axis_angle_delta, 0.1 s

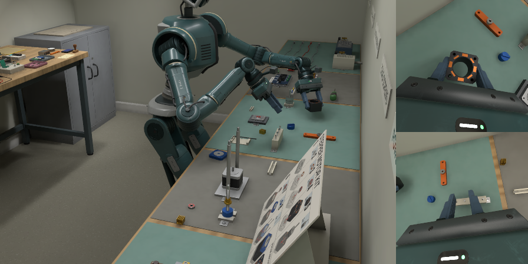R 474 -202 145, 66 6 -75, 9 -100 0, 31. L 586 104 67, 39 -55 -74, -82 -57 0, 57. Base. Camera 701 -1765 714, -31 86 -40, 94 33 0

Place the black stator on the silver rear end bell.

right position: 0.0 0.0 0.0
left position: -5.4 -1.4 1.1; rotation: -0.01 0.02 -1.00 8.5; gripper: 4.5
base: 0.0 0.0 0.0
